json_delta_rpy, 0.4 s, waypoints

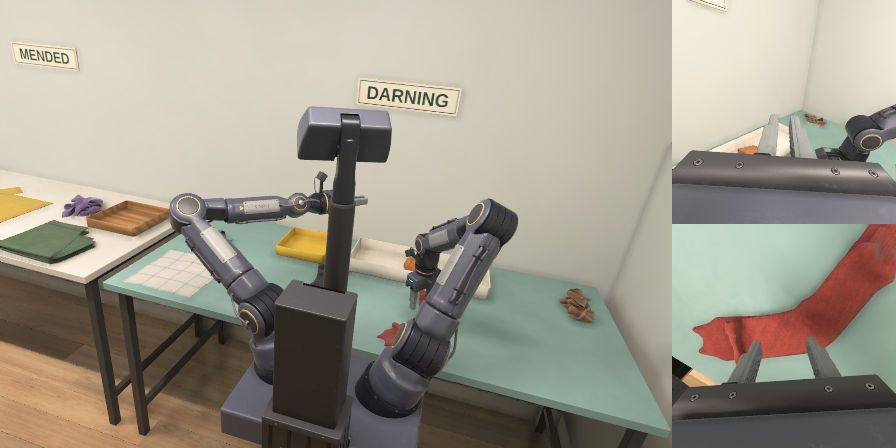R 433 -180 97, 9 -2 -100, 74 -66 8, 55. L 482 59 397, 64 -77 0, -77 -64 0, 13. Base. Camera -789 -181 861, 89 22 -40, 28 -96 8

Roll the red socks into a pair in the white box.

{"right": {"position": {"x": -32.5, "y": 9.8, "z": 5.5}, "rotation": {"roll": 1.2, "pitch": 4.8, "yaw": -2.8}}, "left": {"position": {"x": 0.1, "y": 0.0, "z": 0.0}}, "base": {"forward": 0.1, "left": 0.0, "turn_left": 0.0}}
